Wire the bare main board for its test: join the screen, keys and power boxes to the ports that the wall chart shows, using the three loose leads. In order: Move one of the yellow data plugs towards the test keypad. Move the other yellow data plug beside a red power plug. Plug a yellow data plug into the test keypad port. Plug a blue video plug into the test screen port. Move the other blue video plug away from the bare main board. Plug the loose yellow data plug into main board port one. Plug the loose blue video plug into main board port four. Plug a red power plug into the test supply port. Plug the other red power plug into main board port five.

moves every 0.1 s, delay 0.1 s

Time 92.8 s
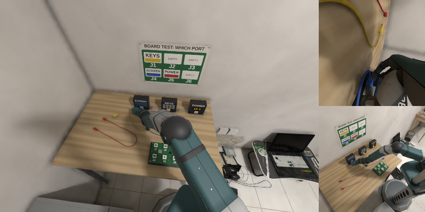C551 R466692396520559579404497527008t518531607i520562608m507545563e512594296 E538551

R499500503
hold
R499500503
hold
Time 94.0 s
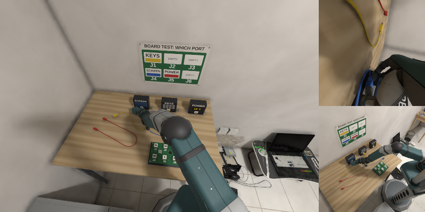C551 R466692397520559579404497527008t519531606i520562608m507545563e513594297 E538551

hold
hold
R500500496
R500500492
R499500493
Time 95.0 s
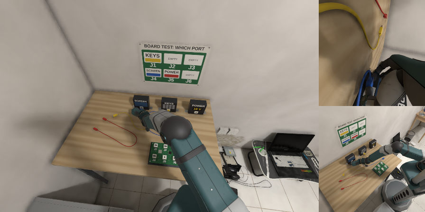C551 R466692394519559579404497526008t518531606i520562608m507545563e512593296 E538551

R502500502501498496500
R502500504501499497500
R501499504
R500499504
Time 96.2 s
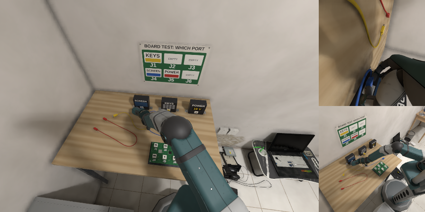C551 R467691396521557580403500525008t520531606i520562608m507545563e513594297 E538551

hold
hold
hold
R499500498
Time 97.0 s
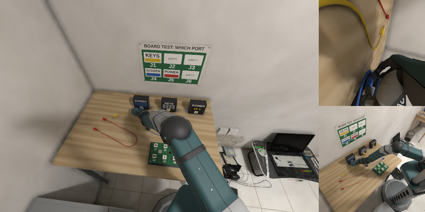C551 R466691395520557580403500524008t519531607i520562608m507545563e512593296 E538551

hold
hold
R503499501
R504499502501500499500
R503500503
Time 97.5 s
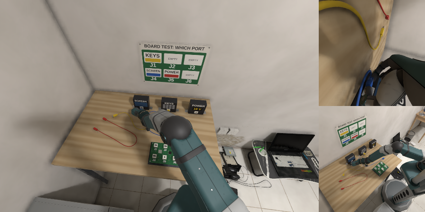C551 R466691395520557580403500524008t519531607i520562608m507545563e512593296 E538551

R502500503
R501500503
R500499503
hold
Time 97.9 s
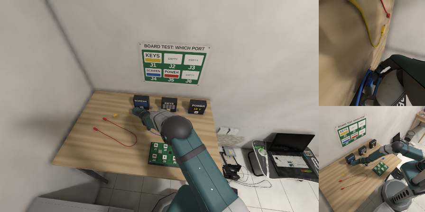C551 R467691396521556580403501525008t519531607i520562608m507545563e513593296 E538551

R499500503
R499499504
R499499504
R500500504
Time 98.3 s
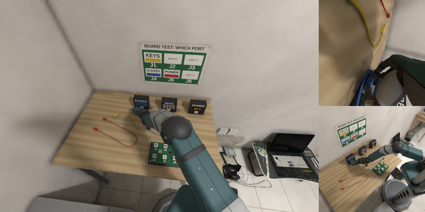C551 R467691396521556580403501525008t520530606i520562608m507545563e513594297 E538551

R500501504
R501500505
R500500501500500500500
hold
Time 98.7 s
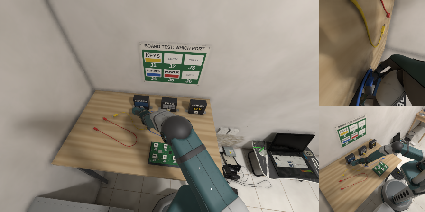C551 R467691397521556580403501525008t521531606i520562608m507545563e513594297 E538551

hold
hold
hold
hold
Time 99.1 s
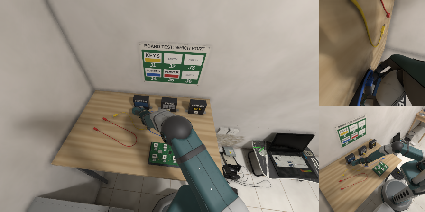C551 R467691396521556580403501525008t520531606i520562608m507545563e513593297 E538551

R500499497500500501500
R499499494
R499499494
R499500497
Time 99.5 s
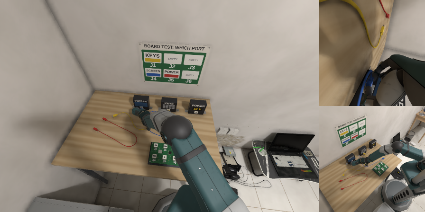C551 R467691395520556580403500525008t520530607i520562608m507545563e513592296 E538551

hold
hold
hold
hold
R500500499
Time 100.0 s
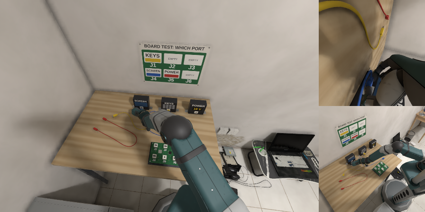C551 R466691394520557580403500524008t520530607i520562608m507545563e512592296 E538551

R501500499
Rt499511493
hold
hold
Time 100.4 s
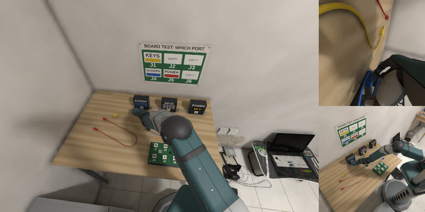C551 R467691394520557580403500524008t520531607i520562608m507545563e512592296 E538551

hold
R499501501502500500500
R498502502505499502500
R497503502508499503500
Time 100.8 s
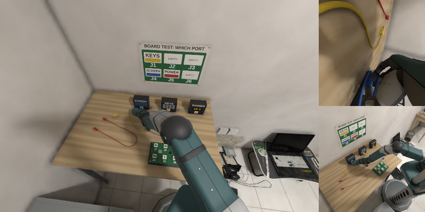C551 R466691395519555581403499524008t518531607i520562609m507545563e512593296 E538551

R498503503507499502500
R500502503503500501500
R500500504
R500499504
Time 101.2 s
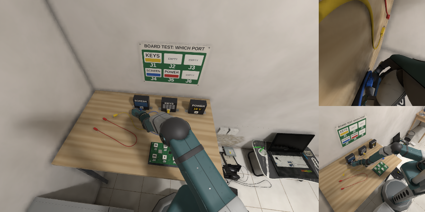C551 R465692396518550585403495523008t518531607i520562608m507545563e512596297 E538551

R500500505
hold
R500500501
R500501501
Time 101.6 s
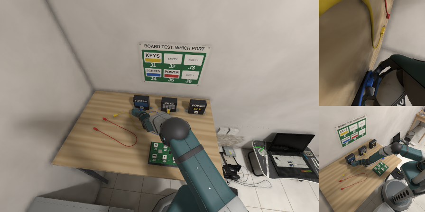C551 R465692396518550585403495523008t519531606i520562608m507545563e512597297 E538551

hold
hold
hold
hold
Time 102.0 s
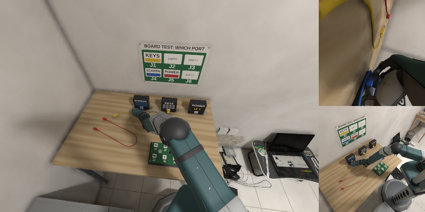C551 R465692396518549585403495523008t519531606i520562609m507545563e512596297 E538551

R502499500497502503500
R503498498494504506500
R503498497495503504500
hold
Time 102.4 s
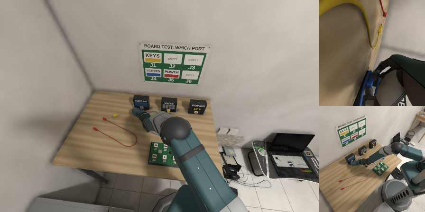C551 R466692395518555582404491527008t518531606i520562609m507545563e512595297 E538551

hold
hold
hold
Rt501511494i501487492
hold
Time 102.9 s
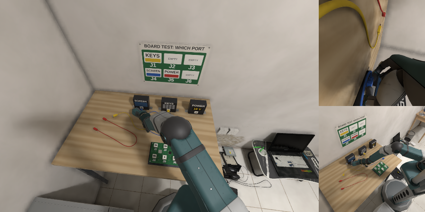C551 R466692395518555581404491527008t518531606i520562609m507545563e512594296 E538551

R500499500501499499500
R500499502
R500499503
R501500503500500500500
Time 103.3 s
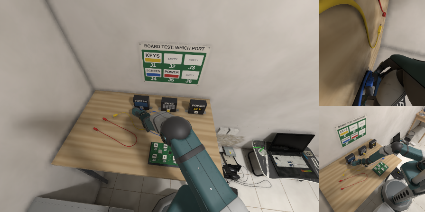C551 R466691395518554582404492526008t519531607i519562608m507545563e512595297 E538551

hold
R500500501
R499500501
R498500501
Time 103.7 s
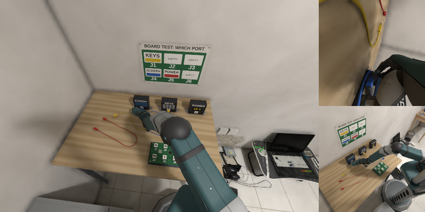C551 R466692396518554582404492526008t519531607i519562608m507545563e512595297 E538551

hold
R499500502
R498500502
R498500503
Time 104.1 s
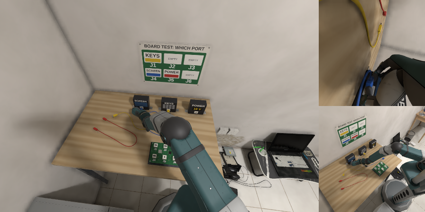C551 R466692396518554582404492526008t519531607i519562608m507545563e512595297 E538551

hold
R499500504
R500500504
R500499505
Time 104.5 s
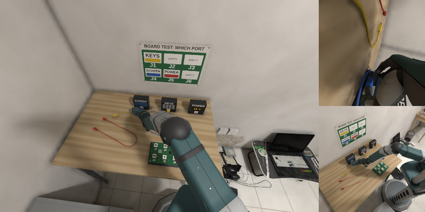C551 R466692397518554582404492526008t520530606i519562608m507545563e512596297 E538551

R500499505
R500500506t499511494i501488494
R500500507
R500500501
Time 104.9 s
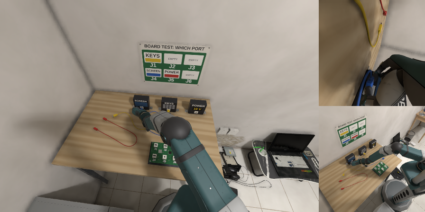C551 R466692397518554582404492527008t520530606i519562608m507545563e512596297 E538551

hold
hold
hold
hold
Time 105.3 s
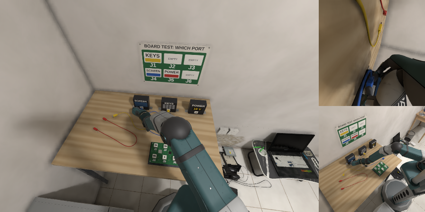C551 R466692397518554582404492527008t519530606i518562608m507545563e512596297 E538551

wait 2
R500499501498499497500
R500499501497499495500
R500499501496498494500
R499499501496498494500
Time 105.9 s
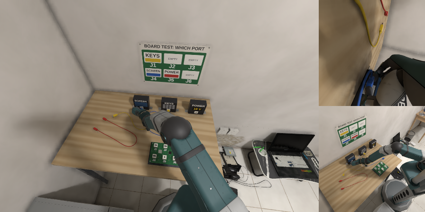C551 R466692397519555581404495526008t519530606i518562608m507545563e513595297 E538551

hold
hold
R498499501
hold
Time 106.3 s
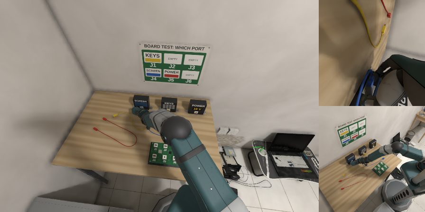C551 R466691397521557579403502524008t519530606i518562608m507545563e512594296 E538551

R497500501
R497500501
hold
R498500502
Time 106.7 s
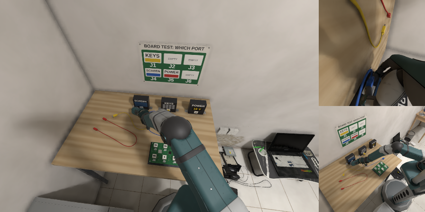C551 R466691397521557579403502524008t520530606i518562608m507545563e512594297 E538551

R498500503t497511494
hold
R498500503
R499500503
hold
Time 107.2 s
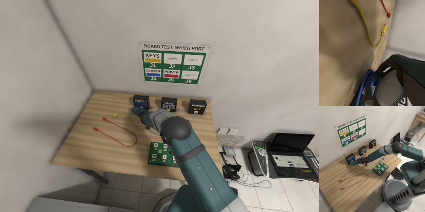C551 R466692397521557579403502524008t519530607i518562608m507545563e512594297 E538551

hold
hold
hold
R499500503
R500500503
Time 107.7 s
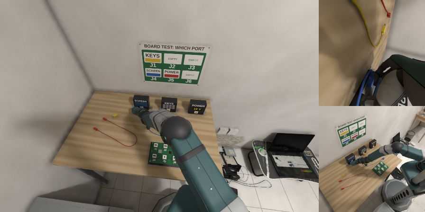C551 R466691397521557579403502524008t519530607i518562608m507545563e512594297 E538551

hold
R500500504
R500500505
hold
